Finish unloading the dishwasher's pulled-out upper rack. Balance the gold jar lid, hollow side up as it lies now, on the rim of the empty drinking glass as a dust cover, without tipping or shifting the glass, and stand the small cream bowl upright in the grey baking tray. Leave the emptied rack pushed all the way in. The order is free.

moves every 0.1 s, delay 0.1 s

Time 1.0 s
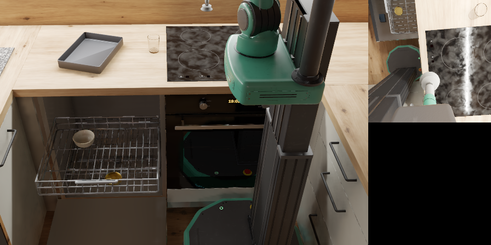C538 R527675650501600500496500600040e551567586

hold
R494504496499499500500
R486512491499497499500
R477520486498495499500
R470526481497493499500
R466531478497491499500
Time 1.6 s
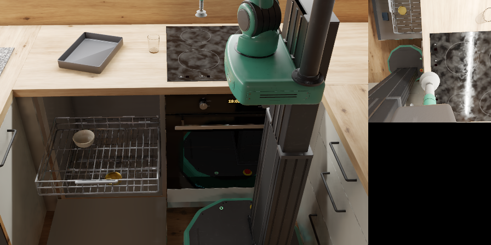C538 R519683644502600497489503599040e547569589

R464533477498490499500
R464534476498490499500
R465533476499489500500
R466534476500488501500
R466533476500487502500
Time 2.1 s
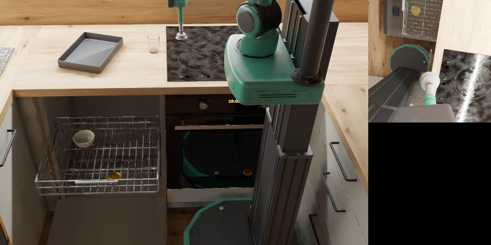C538 R502699633505600495472506596040e536574593

R466534476501486502500
R467535477502485503500
R469535477503484505500
R471533478504483506500
R475530480504483507500
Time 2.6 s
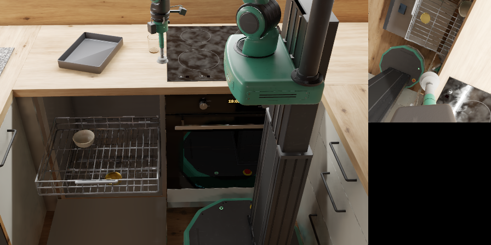C538 R484718621502600499447502585040e520583594

R477529481504483507500
R477530481504484507500
R475532480504484507500
R472533479504483507500
R470535477504483506500
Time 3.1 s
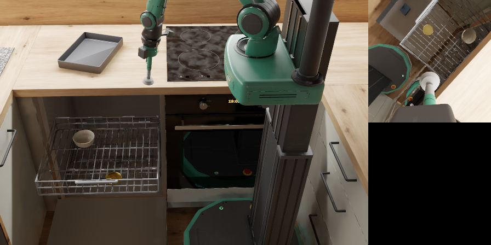C538 R470734611490599505424489564040e508593591

R469535476504484506500
R470536475503485505500
R470535476503486505500
R469536475502487505500
R469536475502488504500
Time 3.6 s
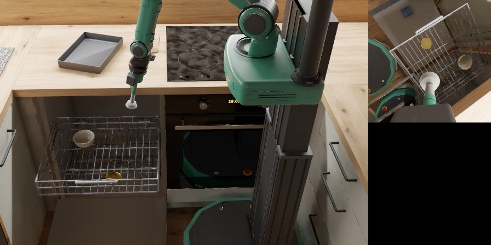C538 R454754598480598507410479539040e495610586

R469535475502488504500
R469534475502489504500
R471533476502490504500
R475528479501491503500
R481522484501493502500
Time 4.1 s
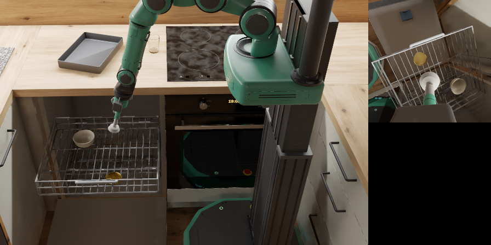C538 R437773586473596505406473519040e486631577

R488513490501496502500
hold
R500500499
hold
hold
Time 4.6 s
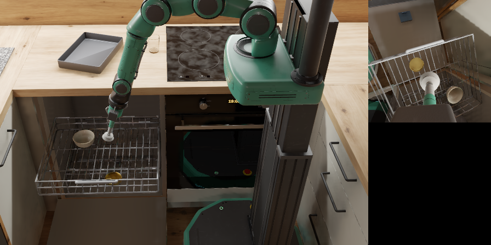C538 R433778582471596504405471514040e485640574

hold
R501499501
hold
R501502501
R501508501e498509500
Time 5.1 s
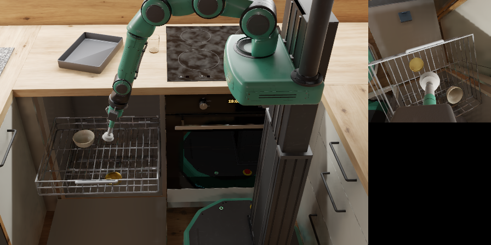C538 R432778582471596505405471514040e485640574

R501515500e497515500
R501519500e498519500
R501519500e499519500
R500517501e500518500
R500517501e500518500
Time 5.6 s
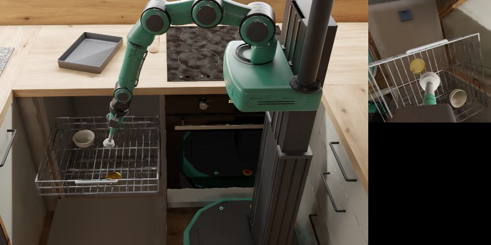C538 R433788582471596504405471514040e484649574

R500516501e500517500
R501516501e500517500
R501516500e500517500
R501515500e500516500
R501514500e500515499
